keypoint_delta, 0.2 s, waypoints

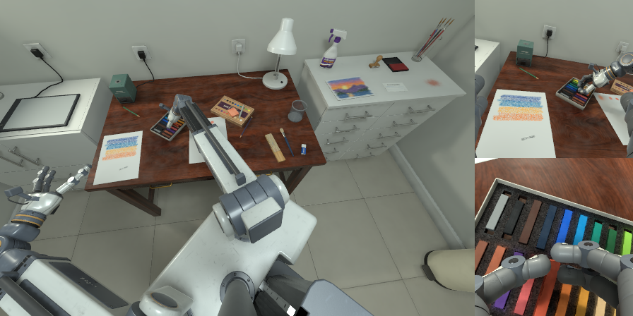R -380 789 685, -55 80 23, 20 -14 97, 2, tips 0 -11 129, 12 6 130, -12 10 131. L -557 537 259, 2 17 99, 99 -17 0, 126, tips 0 75 145, 12 -74 147, -12 -74 147. Camera 1575, 0 87 49, 100 0 0

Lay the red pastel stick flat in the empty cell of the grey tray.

R501505501500499504498500495t500503499i500500500m500497499
